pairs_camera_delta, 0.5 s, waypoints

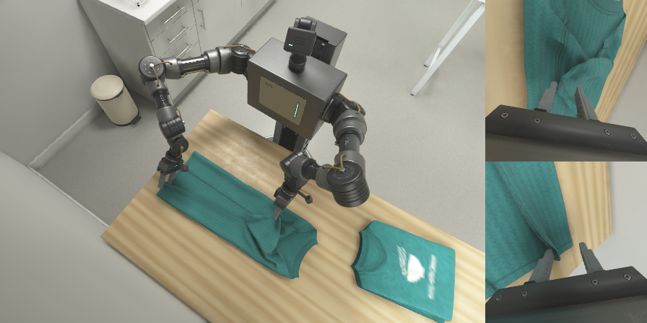R -342 97 1200, -36 85 39, -44 22 -87, 50. L 144 220 1131, -29 80 52, -52 32 -79, 36. Base. Camera 1937, -1 -46 -89

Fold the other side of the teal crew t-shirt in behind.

R: position x=+5 y=-5 z=+10 rotation rx=+13.1 ry=+7.4 rz=-4.0 grip=+7 | L: position x=+9 y=-19 z=-8 rotation rx=+9.9 ry=+4.3 rz=-3.6 grip=+4 | base forward=+0 left=+0 turn_left=+0.0
